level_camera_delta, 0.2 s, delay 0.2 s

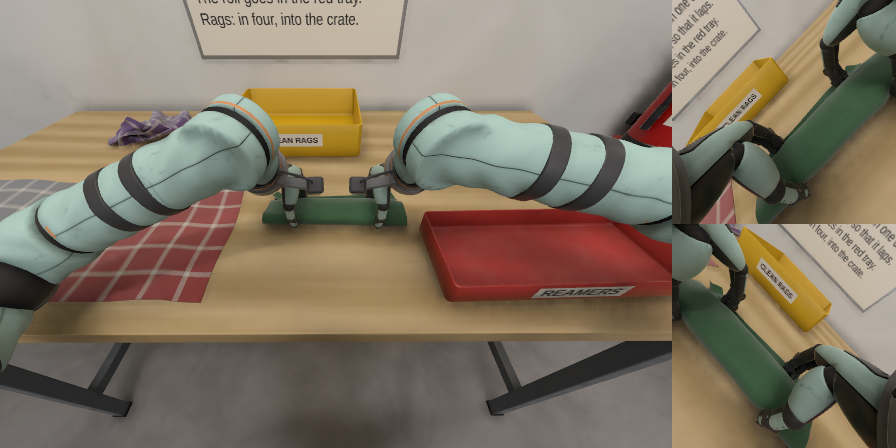R 69 289 325, -7 100 1, -9 -2 100, 46, tips 13 7 104, 17 66 105, 3 66 105. L -69 289 325, 7 100 1, -8 1 -100, 45, tips 13 -10 105, 18 -69 105, 4 -68 105. Base. Head 0 22. Camera 304, 0 71 71, 100 0 0

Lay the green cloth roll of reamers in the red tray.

R500486499500500500485t500518498i501489498m500494499 L500485499500500500485t501482497i499511499m500507499 B500500500
